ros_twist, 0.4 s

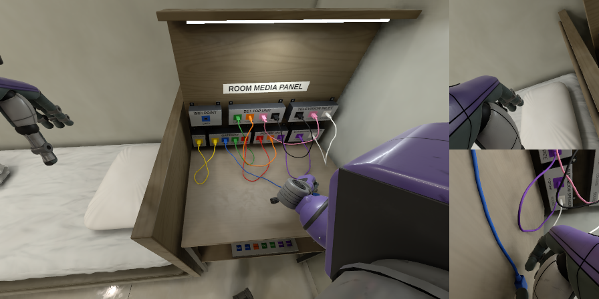R 231 -481 816, -44 -52 -73, 72 -69 5, 15, tips 17 26 107, 18 68 108, 7 43 74, -10 40 66. L 468 152 1187, 0 0 -100, -100 0 0, 96, tips 15 12 123, 21 -106 124, 4 -106 125, -13 -107 122. Base. Head -27 46. Camera 130 -36 1376, 62 -31 -72, -45 -89 0

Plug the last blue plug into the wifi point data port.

right_twist: {linear: {x: -0.015, y: -0.040, z: -0.028}, angular: {x: 0.00, y: 0.00, z: -0.03}}
right_gripper: {position: 0.015}
right_thumb: {thumb_x: 0.000, thumb_y: 0.000, thumb_z: 0.000}
right_index: {index_x: 0.000, index_y: 0.000, index_z: 0.000}
right_middle: {middle_x: 0.000, middle_y: 0.000, middle_z: 0.000}
right_ring: {ring_x: 0.000, ring_y: 0.000, ring_z: 0.000}
left_twist: {linear: {x: 0.000, y: 0.000, z: 0.000}, angular: {x: 0.00, y: 0.00, z: 0.00}}
left_gripper: {position: 0.096}
left_thumb: {thumb_x: 0.000, thumb_y: 0.000, thumb_z: 0.000}
left_index: {index_x: 0.000, index_y: 0.000, index_z: 0.000}
left_middle: {middle_x: 0.000, middle_y: 0.000, middle_z: 0.000}
left_ring: {ring_x: 0.000, ring_y: 0.000, ring_z: 0.000}
cmd_vel: {linear: {x: 0.000, y: 0.000}, angular: {z: 0.000}}
head: {pan: 0.00, tilt: 0.00}
